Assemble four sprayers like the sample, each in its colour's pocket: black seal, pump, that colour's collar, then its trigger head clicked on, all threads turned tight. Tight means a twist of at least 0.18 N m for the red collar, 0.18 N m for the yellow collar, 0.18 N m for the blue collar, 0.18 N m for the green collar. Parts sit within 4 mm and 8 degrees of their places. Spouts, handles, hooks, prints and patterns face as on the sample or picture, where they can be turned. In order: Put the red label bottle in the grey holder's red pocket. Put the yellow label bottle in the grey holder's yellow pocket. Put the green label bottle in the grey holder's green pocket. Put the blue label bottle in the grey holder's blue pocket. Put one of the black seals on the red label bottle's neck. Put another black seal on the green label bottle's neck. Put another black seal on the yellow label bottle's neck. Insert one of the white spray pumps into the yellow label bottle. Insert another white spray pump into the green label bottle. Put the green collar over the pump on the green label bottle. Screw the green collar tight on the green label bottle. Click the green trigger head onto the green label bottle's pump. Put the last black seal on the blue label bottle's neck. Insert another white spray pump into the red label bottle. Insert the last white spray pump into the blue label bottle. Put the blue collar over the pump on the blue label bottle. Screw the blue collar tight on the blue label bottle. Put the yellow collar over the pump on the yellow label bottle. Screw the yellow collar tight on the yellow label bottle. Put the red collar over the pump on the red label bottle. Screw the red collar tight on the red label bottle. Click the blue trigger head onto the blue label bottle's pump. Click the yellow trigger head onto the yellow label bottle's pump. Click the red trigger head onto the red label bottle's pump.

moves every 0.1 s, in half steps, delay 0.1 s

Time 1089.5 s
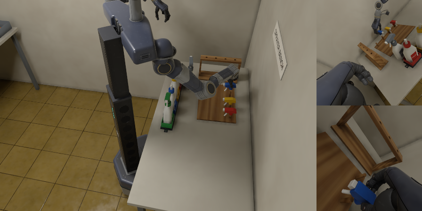C544 R622800600526597498508500600020t515530624i523565625m506564625r490543556l478542551e561740517 L504732706500600500411500545048t515485624i523422626m506421625r490460566l478460559e422683673

R454442467500472502500
R443444460500470502500
R429448453498468502500
R421454448498464502500e480508446
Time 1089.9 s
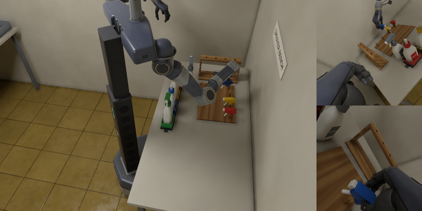C544 R612788593525597503486500599020t515530624i523565625m506564625r490543556l478542551e559741507 L504732706500600500411500545048t515485624i523422626m506421625r490460566l478460559e422683673

R418460446500464502500e478510448
R416466446500464504500e473512454
R414472446498464504500e471512458
R412474446498464502500e469510462
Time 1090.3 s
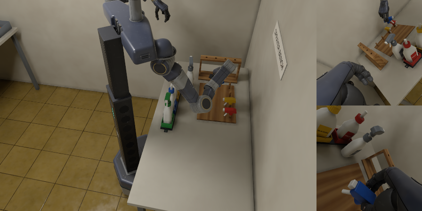C544 R596780583523597509463501593020t515530624i523565625m506564625r490543556l478542551e553744495 L504732706500600500411500545048t515485624i523422626m506421625r490460566l478460559e422683673

R407476451498464504500
R404476461500464504500
R402476473500464504500
R401476481498464504500e487504487
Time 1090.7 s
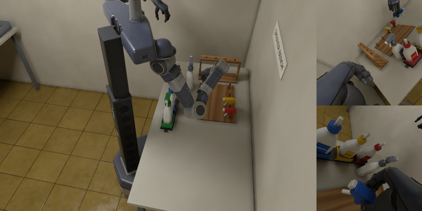C544 R573773573519597514437501577020t515530624i523565625m506564625r490543556l478542551e545747487 L504732706500600500411500545048t515485624i523422626m506421625r490460566l478460559e422683673

R398478491498464502500e494502494
R398478499498464502500e498502502
R398478503500464504500e503502510
R398478503500464504500
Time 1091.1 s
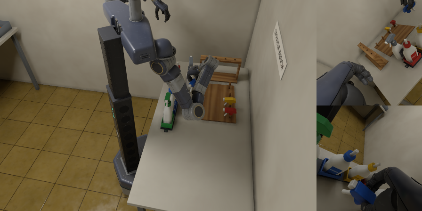C544 R551768572513598518418501557020t515530624i523565625m506564625r490543556l478542551e543748486 L504732706500600500411500545048t515485624i523422626m506421625r490460566l478460559e422683673

R400480503498464502500
R404480503498466502500
R416482502500470502500
R430486503500476502500
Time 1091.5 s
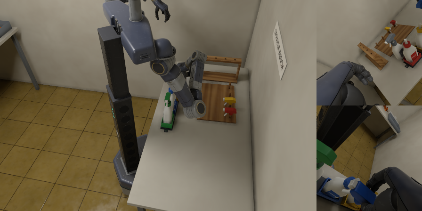C544 R529764573507598519406501534020t515530624i523565625m506564625r490543556l478542551e545749490 L504732706500600500411500545048t515485624i523422626m506421625r490460566l478460559e422683673

R444490500500482502500
R458494499500486502500
R478498498
hold
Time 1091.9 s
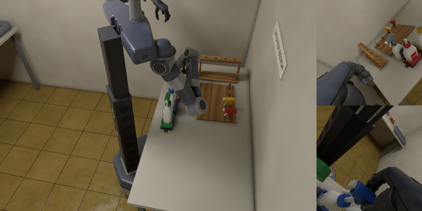C544 R518762573504598520402500521020t515530624i523565625m506564625r490543556l478542551e547749495 L504732706500600500411500545048t515485624i523422626m506421625r490460566l478460559e422683673

hold
hold
hold
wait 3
R500502496500502500500
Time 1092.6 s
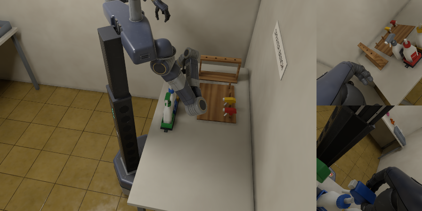C544 R518762573504598520402500521020t515530624i523565625m506564625r490543556l478542551e547749496 L504732706500600500411500545048t515485624i523422626m506421625r490460566l478460559e422683673

R500506494500508500500
R500508494502512500500
R498510494502512500500
R498510494500510500500
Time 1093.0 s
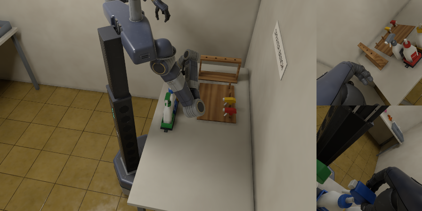C544 R518764573505598520404499527020t515530624i523565625m506564625r490543556l478542551e545750493 L504732706500600500411500545048t515485624i523422626m506421625r490460566l478460559e422683673

R498508496
R498508498
R498506498
R500506498
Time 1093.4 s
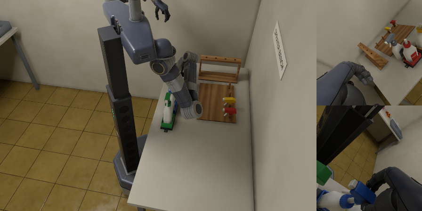C544 R518766573505598519405499530020t515530624i523565625m506564625r490543556l478542551e542752492 L504732706500600500411500545048t515485624i523422626m506421625r490460566l478460559e423683673

R500508496
R498510496
R498510498
R498510498
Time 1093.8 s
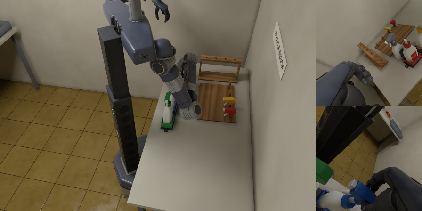C544 R518768573505598519405499530020t515530624i523565625m506564625r490543556l478542551e540752491 L504732706500600500411500545048t515485624i523422626m506421625r490460566l478460559e423683673

R498510498
R500508496
R500506496
hold
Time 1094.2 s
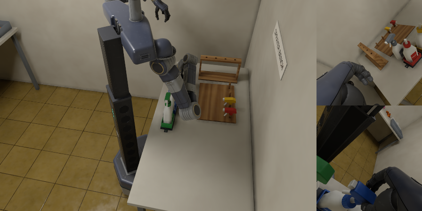C544 R518769573505598520405499530020t514530624i523565625m506564625r490543556l478542551e539752490 L504732706500600500411500545048t515485624i523422626m506421625r490460566l478460559e423683673

hold
hold
R498508496t505532487i498484494
R498516496498502500500
R500518496
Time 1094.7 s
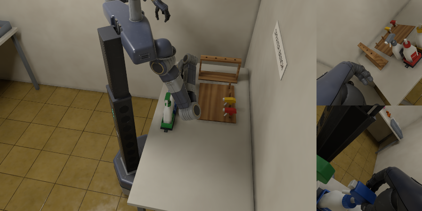C544 R518770573505598520405499530020t514530624i523565625m506564625r490543556l478542551e539753490 L504732706500600500411500545048t515485624i523422626m506421625r490460566l478460559e423683673

R500520496
R500524496
R500524498
R500520496
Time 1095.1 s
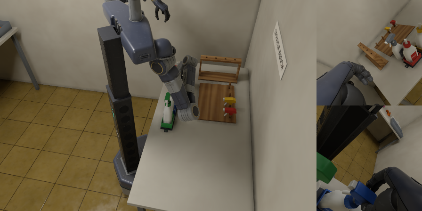C544 R518772573506598519405499531020t514529624i523564625m506564625r490543556l478542551e537753488 L504732706500600500411500545048t515485624i523422626m506421625r490460566l478460559e423683673

R502518496
R502508496
R502500496498496500500
R502498496500484500500
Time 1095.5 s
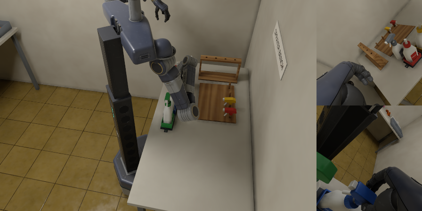C544 R518773573506598520405499531020t513529624i523564625m506564625r490543556l478542551e537753489 L504732706500600501411500545048t515485624i523422626m506421625r490460566l478460559e423683673

R500496496500476500500
R500496498500482500500
R498498498500492500500
Rt503533486
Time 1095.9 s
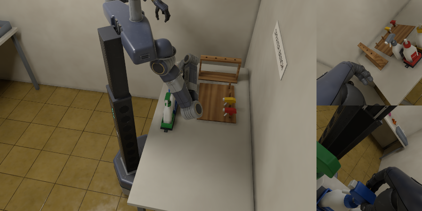C544 R518772573503598520402499519020t515529624i523564625m506564625r490543556l478542551e542752492 L504732706500600500411500545048t515485624i523422626m506421625r490460566l478460559e423683673

hold
hold
hold
R500500498t501517495i499492498m500491497
Rt501500500i500499500m500499500
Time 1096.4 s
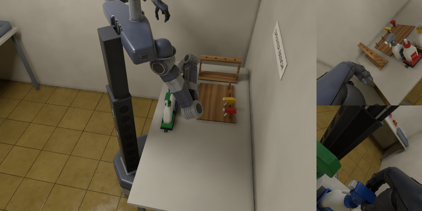C544 R518772572503598520402499518020t514529624i523564625m506564625r490543556l478542551e542751492 L504732706500600500411500545048t515485624i523422626m506421625r490460566l478460559e422683673

Rt500498500i500501500m500501500
Rt500498500i500503500m500503500
R498486496t500498500i500504500m500504500
R498472496t500493500i500508500m500508500r500499502l500499501
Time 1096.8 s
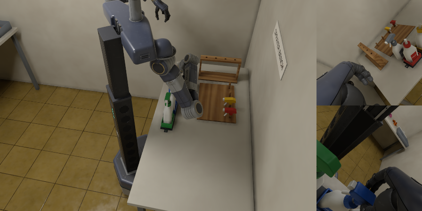C544 R518772573503598520402499518025t515526624i523566625m506566626r490543556l478542551e542751492 L504732706500600500411500545048t515485624i523422626m506421625r490460566l478460559e422683673

R500460498500502500500r500498505l500500503
R504452500500506500500i500504500r500499504l500499504
R520454501498516502500t500499500r500497504
R540460503498524504500r500498504l501497504
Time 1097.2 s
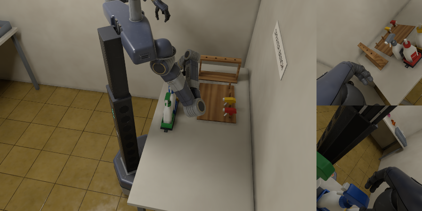C544 R519764573503598520402499520039t514520624i523573625m506573626r490542560l478541554e546750495 L504732706500600500411500545048t515485624i523422626m506421625r490460566l478460559e423683673

R562474506498530504500l501498503
R576490509498534504500l501499503
R586502510498536502500r500500502e505490484
R588510510498538502500l500500502e505490486
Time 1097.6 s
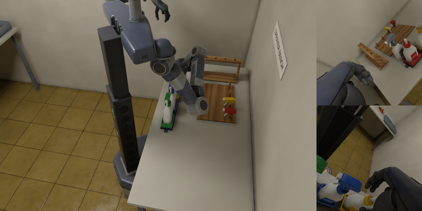C544 R531758575504599517409497541039t515520624i524573625m506574626r490540564l479539558e549747494 L504732706500600500411500545048t515485624i523422626m506421625r490460566l478460559e422683673

R588518510498538504500e503494490
R588522510498536504500r500501501
R588528506498536502500
R586534502498536502500
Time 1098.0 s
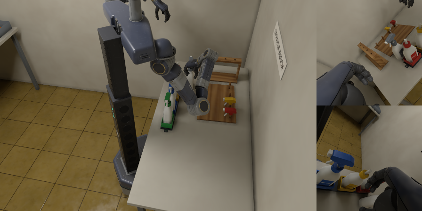C544 R551761578506599513424496565039t515520624i524573625m506574626r490540566l479539560e550746492 L504732706500600500411500545048t515485624i523422626m506421625r490460566l478460559e422683673

R584540500498536504500
R584544498498538504500
R582546496498538502500
R583548494498536502500e504498502
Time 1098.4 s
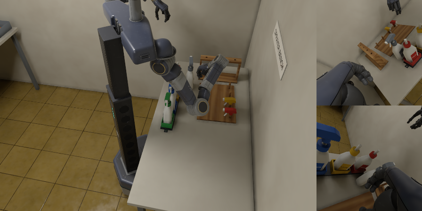C544 R571770578505599509446495584039t515520624i524573625m506574626r490540566l479539560e549747492 L504732706500600500411500545048t515485624i523422626m506421625r490460566l478460559e422683673

R583550494496536504500
R585552494496536504500
R585552494498536502500
R585552494498536502500
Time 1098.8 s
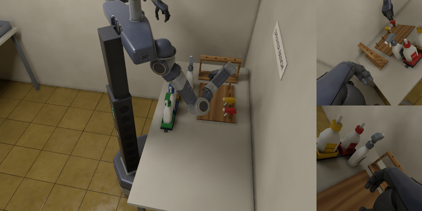C544 R590782577504600504472497596039t515520624i524573625m506574626r490540566l479539560e550746494 L504732706500600500411500545048t515485624i523422626m506421625r490460566l478460559e422683673

R585552494498536502500
R583550494498534502500
R575544495498530502500
R562538496498526502500e524482524
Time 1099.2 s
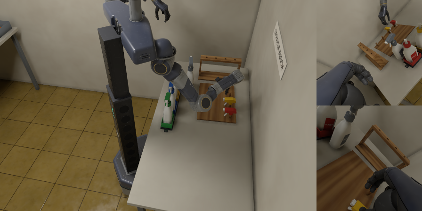C544 R609794576502600501499499600039t515520624i524573625m506574626r490540566l479539560e554745499 L504732706500600501411500545048t515485624i523422626m506421625r490460566l478460559e422683673

R548530495500522502500
R532522496500516500500
R516510497
R504502498
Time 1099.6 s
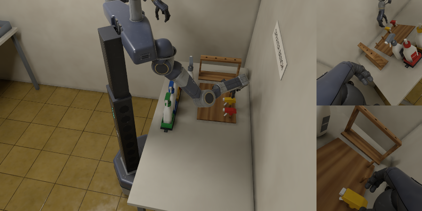C544 R620801576500600500515500599039t515520624i524573625m506574626r490540566l479539560e558742504 L504732706500600500411500545048t515485624i523422626m506421625r490460566l478460559e422683673

hold
R498498498500500500500
R498502498
R496516500
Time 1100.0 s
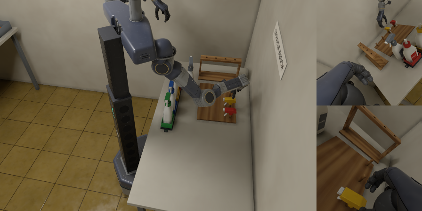C544 R621802576500600500516500599039t515520624i524573625m506574626r490540566l479539560e558742504 L504732706500600500411500545048t515485624i523422626m506421625r490460566l478460559e422683673

R494532502
R494542502
R496542500
R498536498
